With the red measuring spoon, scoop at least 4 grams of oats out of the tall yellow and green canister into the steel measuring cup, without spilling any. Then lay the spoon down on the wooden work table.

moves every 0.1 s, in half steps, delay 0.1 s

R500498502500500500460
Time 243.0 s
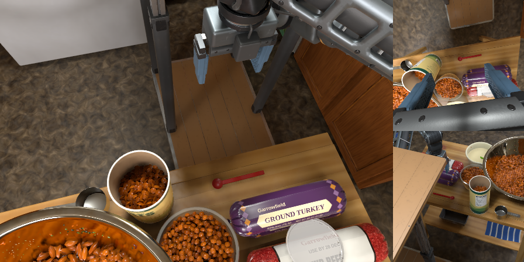C566 R516605323500600500597500526094e595572290

R500504498500498500460
R504512489500492500460
R508528473502484500500
R513548458502476500500e549522519
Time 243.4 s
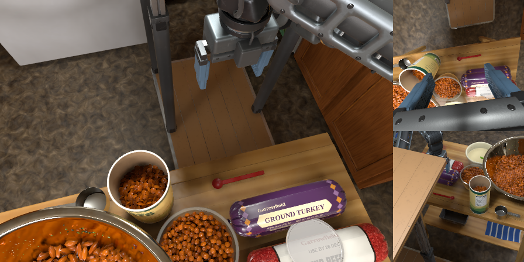C566 R517608321500600501595499530092e596573290

R518562447502470502460e563518532
R519566441502466502460e553548518
R520566437502466502460e536598495
R518568436502466502467e530610494
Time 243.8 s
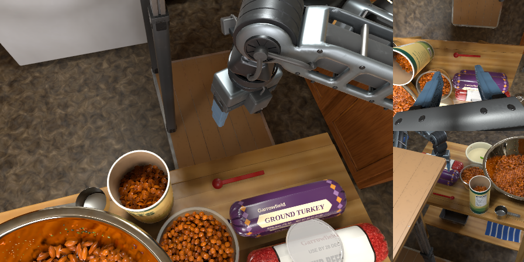C566 R521622309499600503586499552056e607581294

R517568438502466502500e531588507
R517562442500468502500
R514550454500474502500
R508532471500482502500
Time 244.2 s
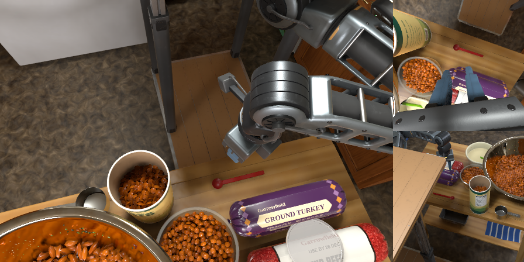C566 R525637296496600504571499571028e613600295

R503514484
R501502496
R500498502498498500500
hold
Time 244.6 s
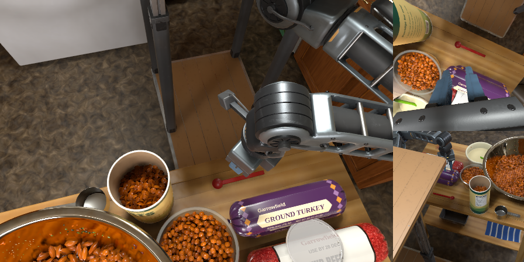C566 R527641293495600504566500575028e615604297

R500496502500500500500
hold
R498498500
Re500498500
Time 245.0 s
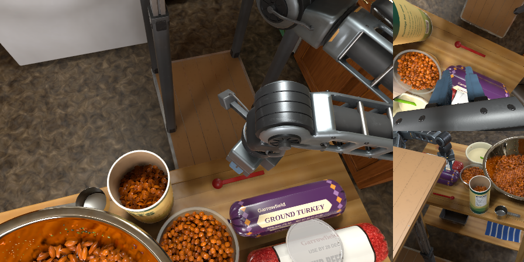C566 R527641293495600504566500575028e615604297

R500498502e504494501
Re504494501
Re504494501
Re500498502
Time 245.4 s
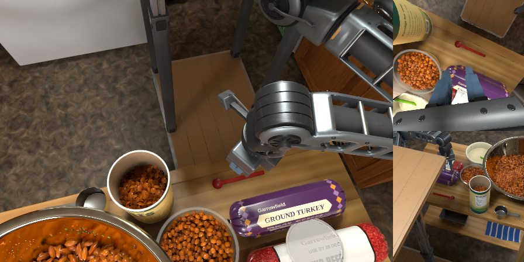C566 R527641292496600504566500575028e616603297

Re502494502
Re503488505
R498500502e503488505
Re503488505
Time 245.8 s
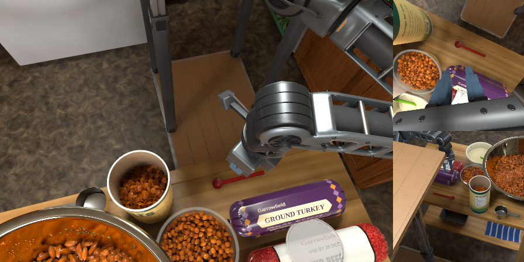C566 R527641292495600504566500575028e616601297

R500498502e505486507
Re505486507
Re503486507
Re503486507
